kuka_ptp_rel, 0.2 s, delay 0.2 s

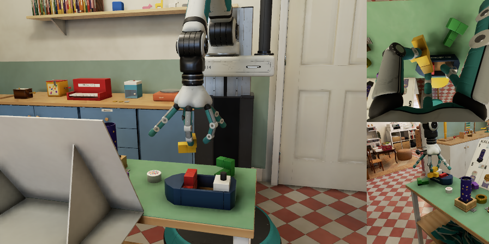R joints 5 42 101 0 37 -36, 597 -42 137, 0 0 -100, 86 52 0, 55, tips 0 -35 145, 113 -36 129, 23 32 146, -19 26 149, -113 -36 129. Torso joints 745. Camera 1391 91 379, -95 -19 -24, -19 98 -2

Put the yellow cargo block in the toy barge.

PTP_REL {A1 -0.62, A2 2.22, A3 -5.33, A4 -0.39, A5 2.84, A6 20.18}
GRIP(39.8)
